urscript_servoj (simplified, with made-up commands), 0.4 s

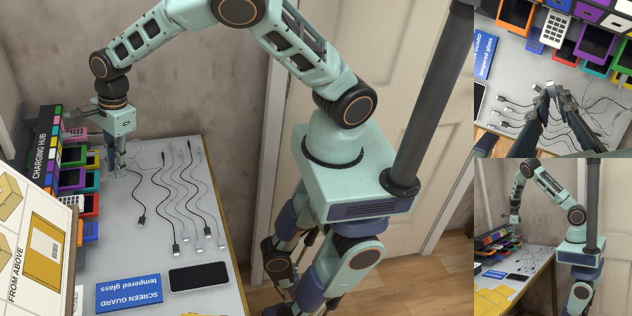R joints -14 40 -36 100 40 48 -80, 552 -86 167, 11 9 -99, 61 -79 0, 16. Torso joints 434. Base. Camera 415 746 929, -15 -73 -67, -98 17 3
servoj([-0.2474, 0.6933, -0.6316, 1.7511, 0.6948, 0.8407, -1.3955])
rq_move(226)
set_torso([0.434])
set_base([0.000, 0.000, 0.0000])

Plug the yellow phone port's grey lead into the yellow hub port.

servoj([-0.1755, 0.8329, -0.7392, 1.4202, 0.7143, 1.0297, -0.9520])
rq_move(255)
